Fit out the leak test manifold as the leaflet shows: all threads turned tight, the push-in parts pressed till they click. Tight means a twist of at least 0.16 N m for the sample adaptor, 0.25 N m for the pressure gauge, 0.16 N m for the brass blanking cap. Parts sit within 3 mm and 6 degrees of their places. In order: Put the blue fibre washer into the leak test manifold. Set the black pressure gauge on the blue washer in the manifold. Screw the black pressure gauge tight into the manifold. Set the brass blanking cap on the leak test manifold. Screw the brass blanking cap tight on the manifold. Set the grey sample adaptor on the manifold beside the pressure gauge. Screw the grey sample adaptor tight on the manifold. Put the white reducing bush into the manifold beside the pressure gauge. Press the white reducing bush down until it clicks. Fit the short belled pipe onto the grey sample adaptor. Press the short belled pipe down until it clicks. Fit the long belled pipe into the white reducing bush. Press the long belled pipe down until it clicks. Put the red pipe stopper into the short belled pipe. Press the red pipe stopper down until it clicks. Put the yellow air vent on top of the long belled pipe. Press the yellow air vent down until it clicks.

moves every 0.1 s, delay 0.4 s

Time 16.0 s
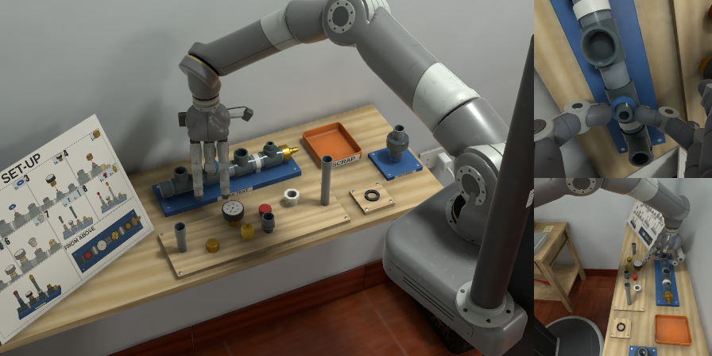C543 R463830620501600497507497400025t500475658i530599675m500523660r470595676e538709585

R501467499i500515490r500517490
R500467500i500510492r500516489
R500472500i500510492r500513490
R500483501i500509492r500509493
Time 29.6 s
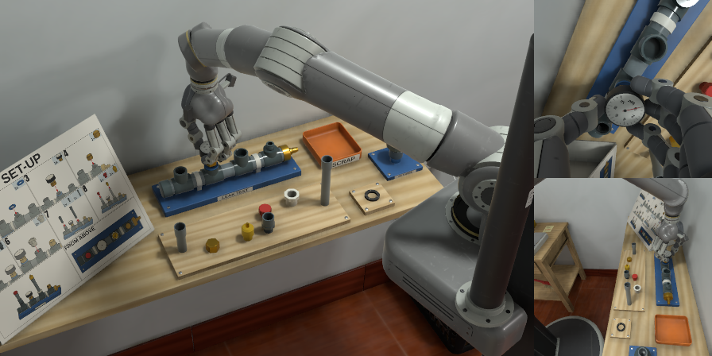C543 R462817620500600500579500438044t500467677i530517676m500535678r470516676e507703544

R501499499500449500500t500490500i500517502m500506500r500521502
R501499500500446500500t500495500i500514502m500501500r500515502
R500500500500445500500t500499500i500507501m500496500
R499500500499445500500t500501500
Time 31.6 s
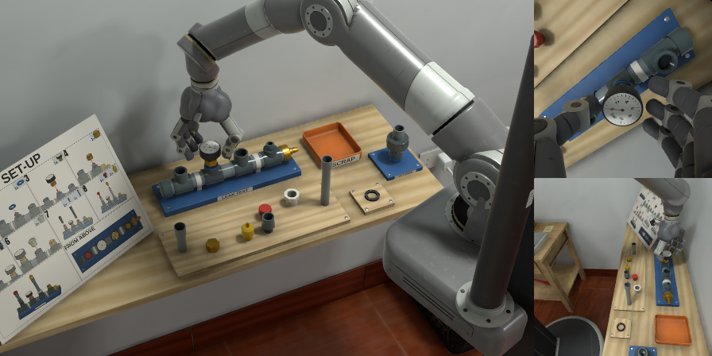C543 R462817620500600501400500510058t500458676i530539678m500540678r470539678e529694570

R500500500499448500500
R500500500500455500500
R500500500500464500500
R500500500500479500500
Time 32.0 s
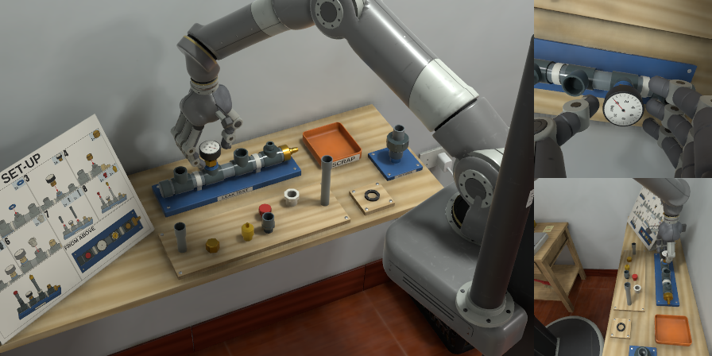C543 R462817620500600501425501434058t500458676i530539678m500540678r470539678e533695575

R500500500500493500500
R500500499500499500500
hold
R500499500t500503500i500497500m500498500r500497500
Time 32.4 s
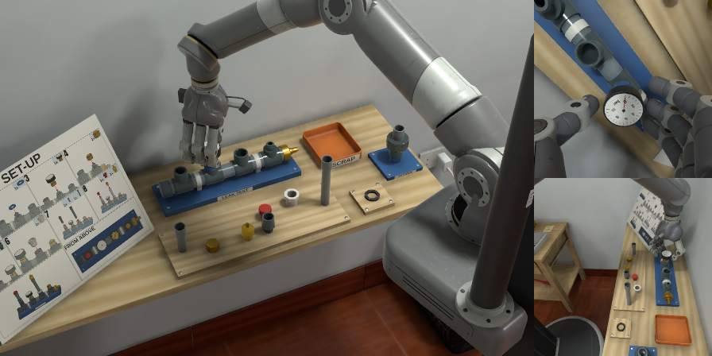C543 R462817620500600500480500402058t500458676i530539678m500540678r470539678e536696578

Rt500511500i500495500m500490500r500495500
Rt500505500i500495500m500495500r500495500
Rt500506500i500495500m500495500r500495500
Rt500501500i500495500m500500499r500495500
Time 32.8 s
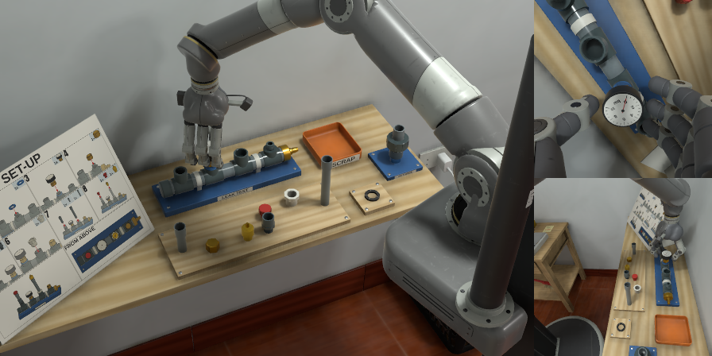C543 R462817620500600500481500402058t500458676i530539678m500540678r470539678e536696578

Rt500504499i500499500m500498500r500499500
Rt500511497i500496499m500494499r500496499
Rt500519494i500493498m500489498r500493498
Rt500521493i500491497m500487497r500491497
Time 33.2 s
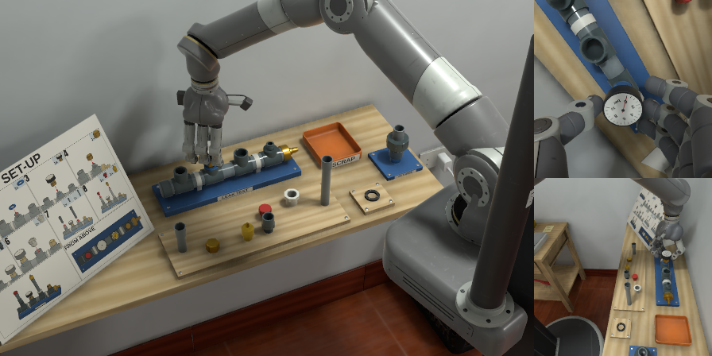C543 R462817620500600500481500402047t500464676i530532678m500535678r470532678e536696578

R500500499500505500500t500521494i500492498m500485497r500492498
R500499498500513500500t500518495i500496500
R500499498500524500500t500515496i500499501m500486498r500499501
R499500498500535500500t500512497i500502501m500487498r500502501
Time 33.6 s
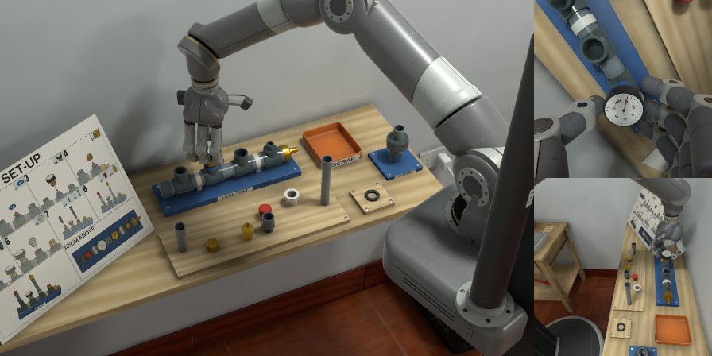C543 R463817620500600500481500402044t500467675i530527677m500535678r470527677e536696578

R499500497501544500500t500509498i500504501m500489498r500504501
R499500498501551500500t500506499i500505501m500490499r500505501
R498500498500554500500t500505499m500491499r500505501
R498500499500554500500t500505499i500503501m500492499
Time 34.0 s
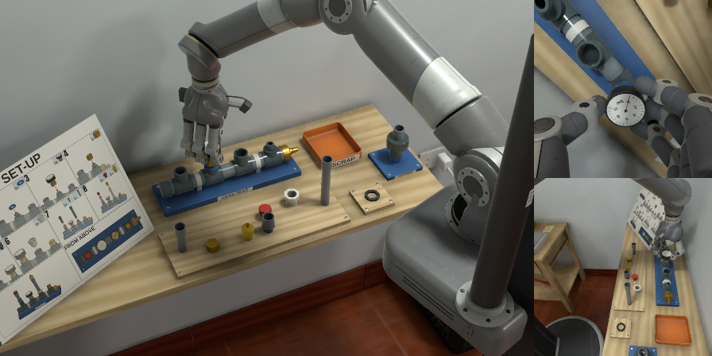C543 R463817621500600500455500411044t500469675i530522676m500536679r470522676e534696577

R498500499500554500500m500491498
R499500500500554500500t500507498i500501500
R499500500500554500500t500509498m500491498r500499500
R499500500500554500500i500499499
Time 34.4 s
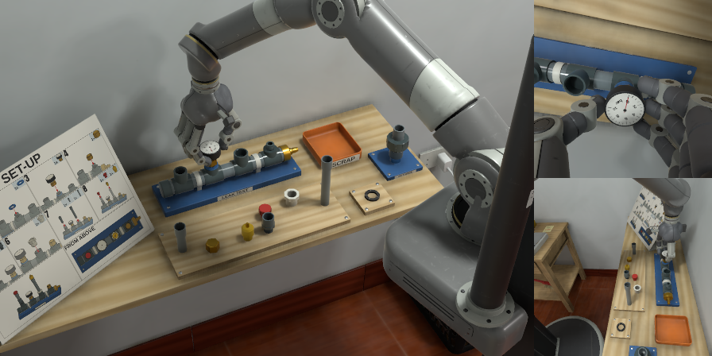C543 R463817620500600500403500477045t500467676i530527677m500535679r470527677e530694572

R499500500501554500500t500510498
R499500501501553500500t500510497
R499500501500553500500
R499500501500553500500
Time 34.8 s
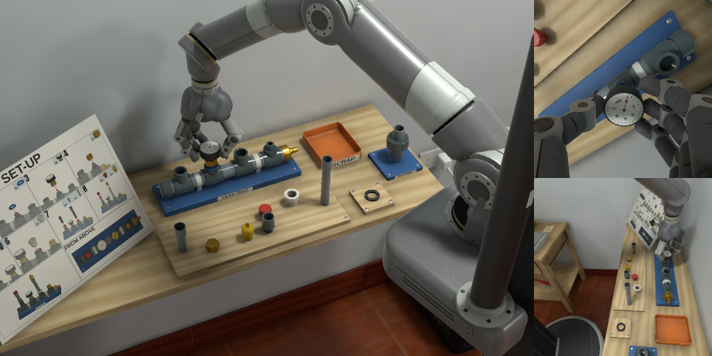C543 R463817620500600500412500547045t500466676i530528677m500535679r470527677e526693567

R500500502500553500500
R500500502500554500500
R500500502500554500500t500511497i500499500m500490498r500499500
R501500501500553500500
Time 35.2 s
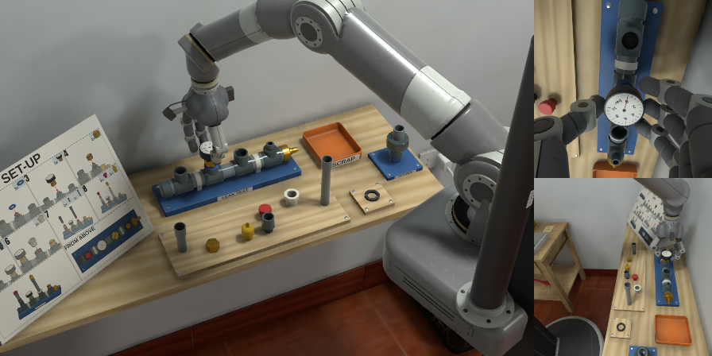C543 R463817620500600500474501597045t500467676i530527677m500535679r470527677e521694561

R501500501500553500500
R501500501500554499500
R501500501500553499500
R501500501500553500500t500510498i500501500
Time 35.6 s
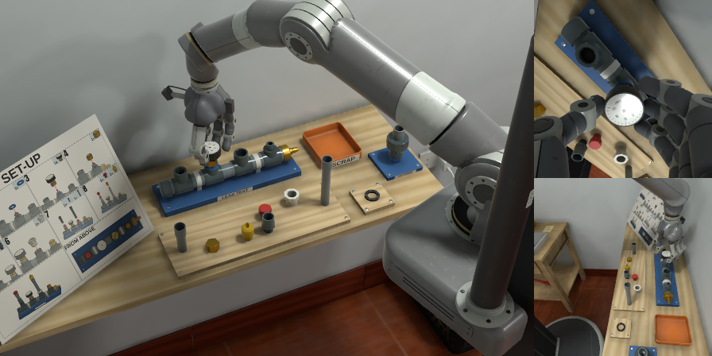C543 R462817620500600499553501585044t500467676i530527677m500535679r470526677e516696556

R502500501500554500500
R502500500500553500500t500509498r500501500
R502500500501546500500
R501500500500536500500
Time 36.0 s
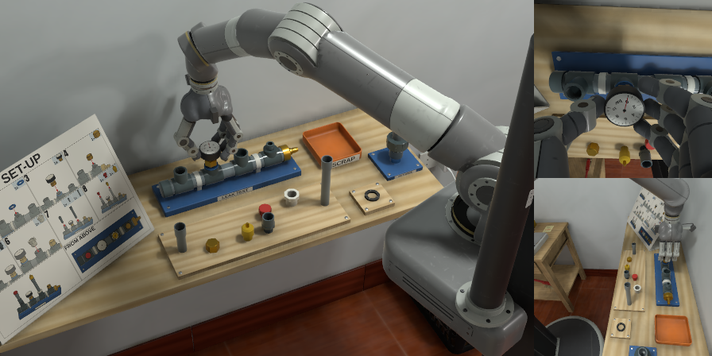C543 R462817620500600499600500509044t500467676i530526677m500535679r470526677e512699550

R501500500500521500500
R501500500500508500500
hold
hold
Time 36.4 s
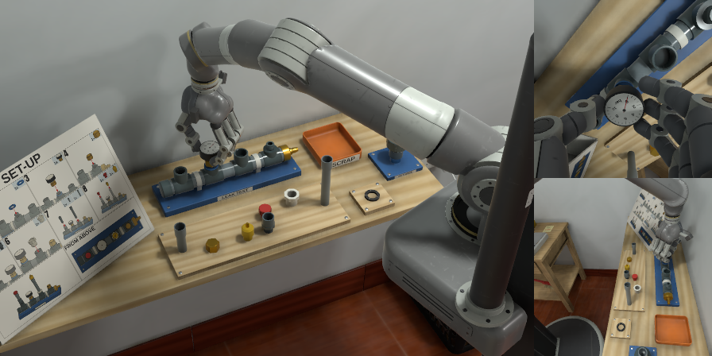C543 R462817620499600500582501443045t500467676i530527677m500535679r470527677e508703545

Rt500506499m500494499
R501500499500498500500t500501500m500499500
R501500499500496500500t500499500i500501500m500501500r500501500
R501500500500493500500t500498500i500503500m500503500r500503500
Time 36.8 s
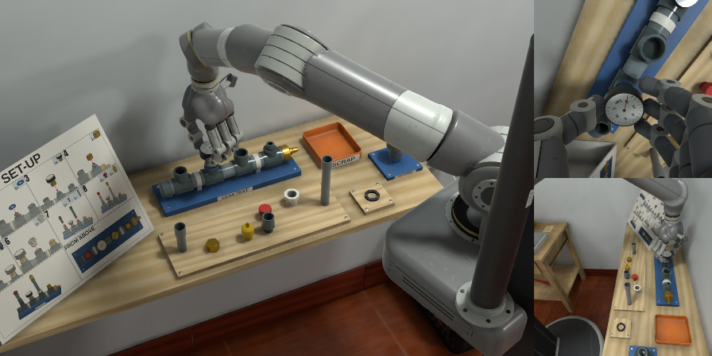C543 R462817620499600500578501437045t500467676i530527677m500535679r470527677e507703544

R501500500500482500500t500497500i500504500m500504500r500504500
R500500500500470500500t500494499i500508500m500506499r500509500
R500500500500458500500t500493500i500509501m500503500r500509501
R500500500500449500500t500496500m500501500r500507501
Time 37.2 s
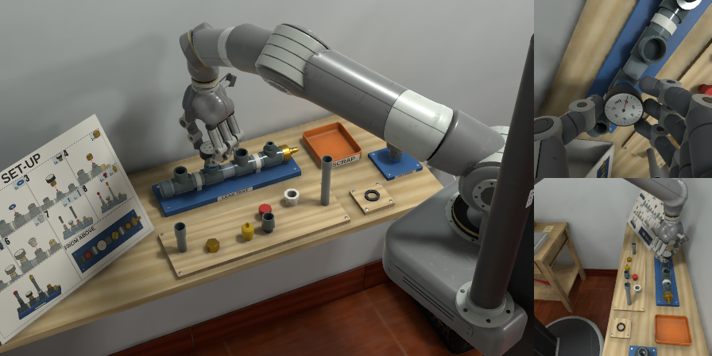C543 R462817620499600500581501442048t500464676i530528677m500536679r470528677e508702545

R500499500500446500500i500504501m500499500r500504501
R500499500500446500500i500502500
R500500500500446500500
R500500500500445500500i500501500r500501500
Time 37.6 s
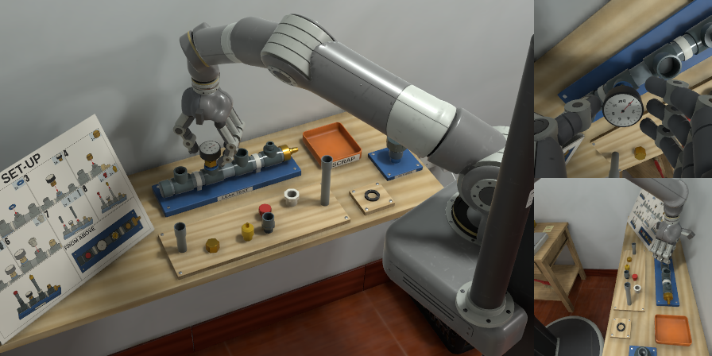C543 R463817620500600500600500499059t500459676i530537678m500541679r470537678e511699549

R500500500500445500500
R500500500500446500500
R500499500500446500500
R501500500499446500500
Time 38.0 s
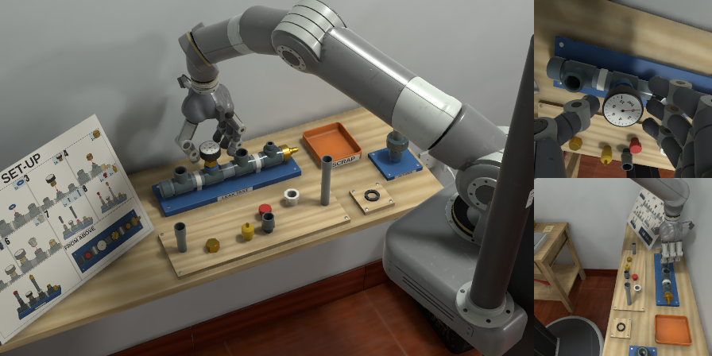C543 R462817620500600500559500581058t500458676i530539678m500540678r470539678e516696555

R501500500499446500500
R500500500500446500500
R500500499500446500500
R500500500500446500500
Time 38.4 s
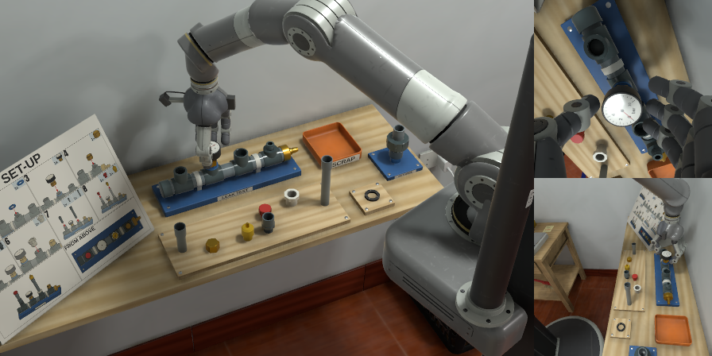C543 R462817620500600500490500599058t500458676i530539678m500540678r470539678e521694561

R500500501500446500500
R500500500500446500500
R500500499500446500500
R500500500500446500500
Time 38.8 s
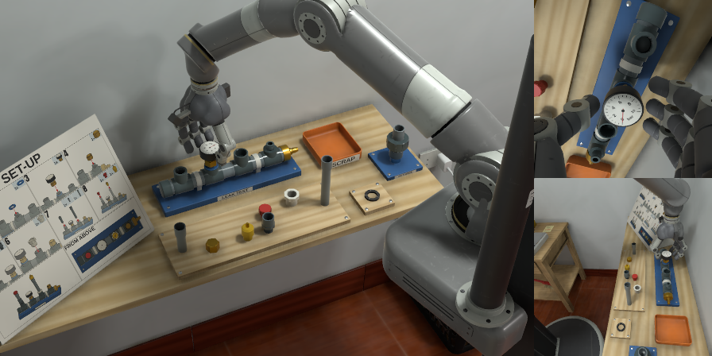C543 R462817620500600500419500559058t500458676i530539678m500540678r470539678e525694566

R501500501500445500500
R501500500500445500500
R500500500500447500500
R500500500500449500500
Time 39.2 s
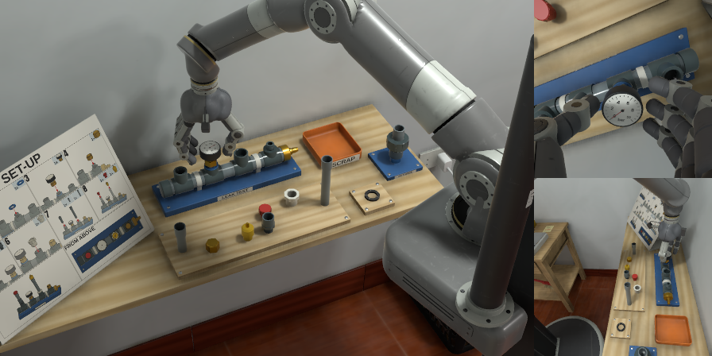C543 R462817620500600501405500469058t500458676i530539678m500540678r470539678e530694572

R500500500500456500500
R500500500500466500500
R500499500500480500500
hold
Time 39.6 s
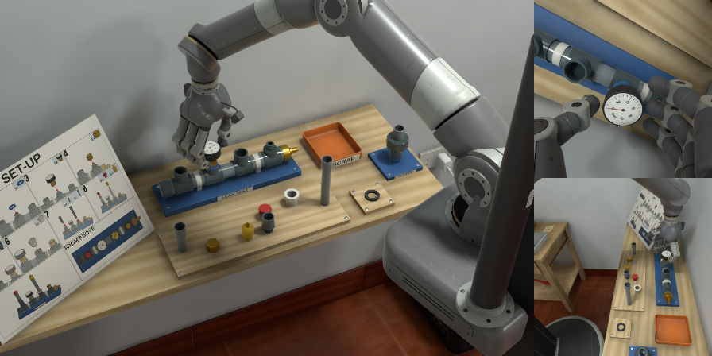C543 R462817620500600501448500414058t500458676i530539678m500540678r470539678e534695576

hold
R500500499
Rt500504500i500497501m500496500r500496500
R500500500t500506500i500495501m500495500r500495500
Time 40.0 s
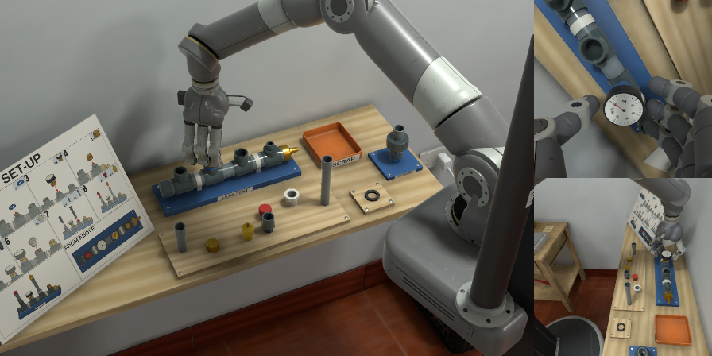C543 R463817620499600500480500402058t500458676i530539678m500540678r470539678e536696578

Ri500495500m500494500r500495500
Rt500506500i500494500m500494500r500494500
Rt500506500i500495500m500494500r500494500
Rt500505498i500497499m500497499r500498499
Rt500512496i500495498m500493498r500496498
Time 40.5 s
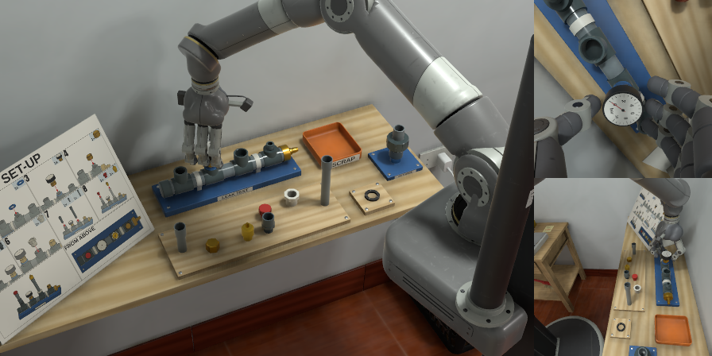C543 R462817620499600500479500402049t500463676i530535679m500535678r470535678e536696578

Rt500518494i500493498m500490497r500494498
hold
R500499499500506500500t500518495i500494499m500486497r500494499
R500499498500514500500t500516496m500485497
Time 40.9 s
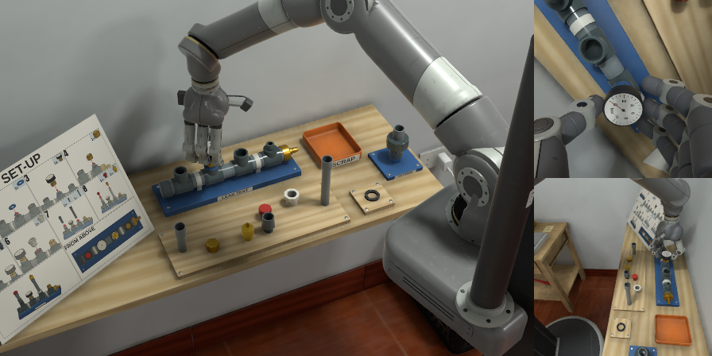C543 R462817620499600500479500402045t500465676i530530678m500534679r470530678e536696578

R499499498500525500500t500513497i500498500m500487498r500498500
R499499498500536500500t500510497i500501500m500489498r500501500
R499499498500545499500t500508498i500503501m500490498r500503501
R499500498500551499500t500505499i500504501m500491499r500504501
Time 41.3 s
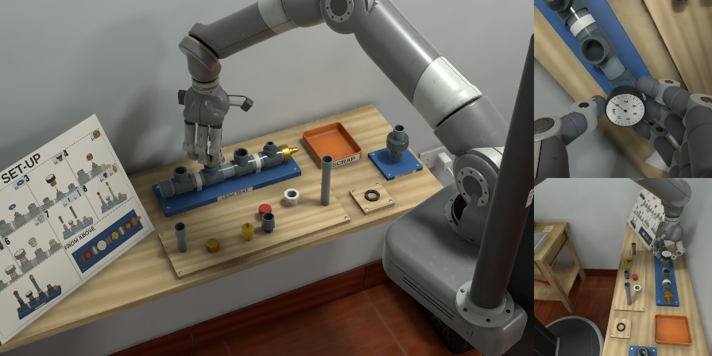C543 R463817621499600500472500404043t500469675i530523676m500535678r470524676e536696578

R498500498501553500500t500504499i500504501m500492499r500504501
R499500499501554500500
R499500499500554500500m500492498
R499500500500553500500t500508498i500499500m500491498r500499500
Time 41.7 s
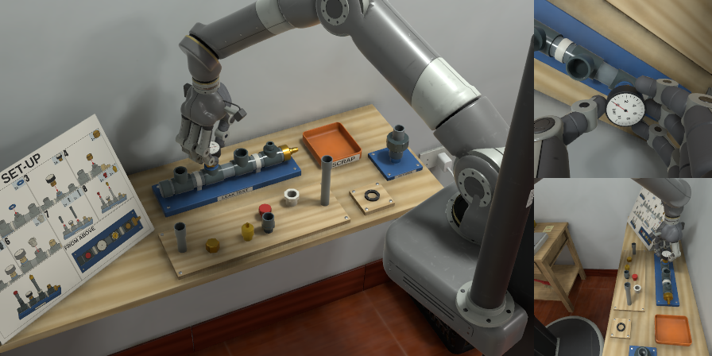C543 R463817620500600500424500435044t500468676i530524677m500536679r470524676e532695574

R499500500500553500500t500510498m500491498
R499500500500553500500t500511497m500490498
R499500501500553500500
R499500501501553500500t500510498m500491498
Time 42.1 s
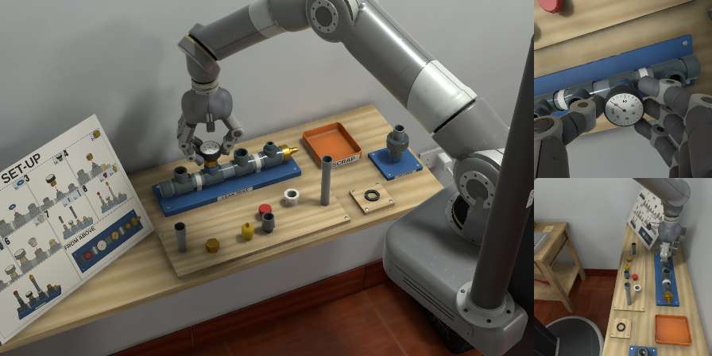C543 R463817620500600500401500511044t500466676i530527677m500534678r470527677e528694569

R499500501501553500500t500509498
R500500501500553500500
R500500501500553500500t500508498i500501500r500501500
R500500502500553500500m500492498
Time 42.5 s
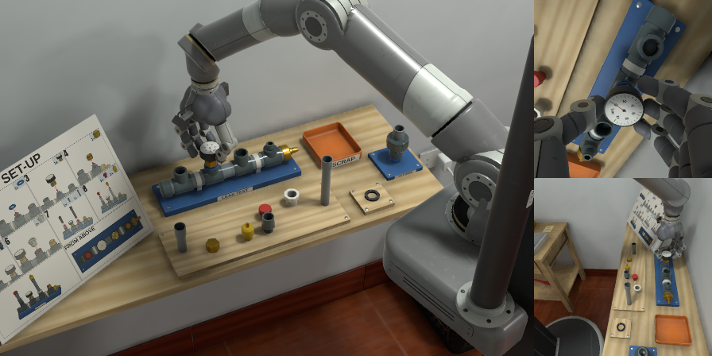C543 R463817620500600499440501580044t500467676i530526677m500534678r470526677e523694564

R500500501500553500500
R501500501500553500500
R501500502500553500500
R501500501500553499500t500510498i500499500m500490498r500499500
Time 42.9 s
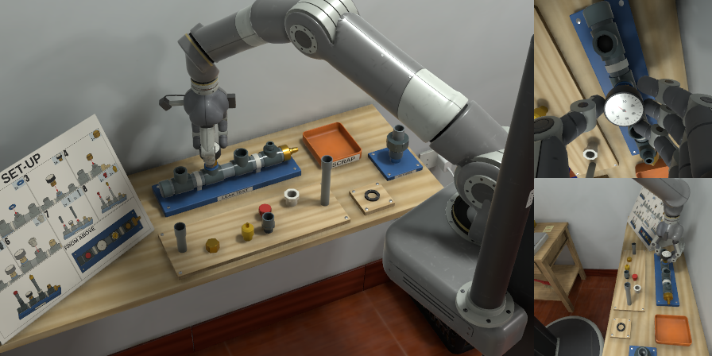C543 R462817620500600499517501598044t500467676i530526677m500534678r470526677e518695558

R501500501500553499500
R501500501501553500500
R502500501501553500500t500509498
R502500500500552500500t500508498m500492498
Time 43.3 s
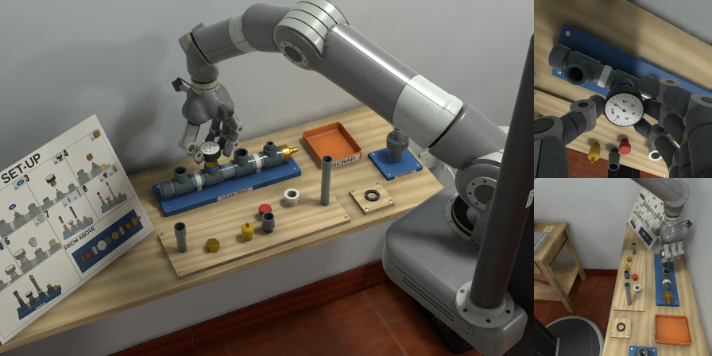C543 R462817620500600499583501555044t500467676i530526677m500534678r470527677e514698553

R502500500500545500500t500507498i500501500r500501500
R501500500500536500500
R501500500500520499500t500506498
hold
